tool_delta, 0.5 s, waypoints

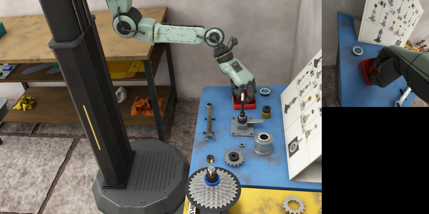R 207 836 1057, -1 100 2, 61 2 -79, 34, tips 19 28 149, 30 81 150, 8 82 150, -14 51 68. Base. Camera 1679, -9 62 78, 99 14 0

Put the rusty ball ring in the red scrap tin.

R500501499500500498504t500498500i500502500m500502500r500499501 B500500500
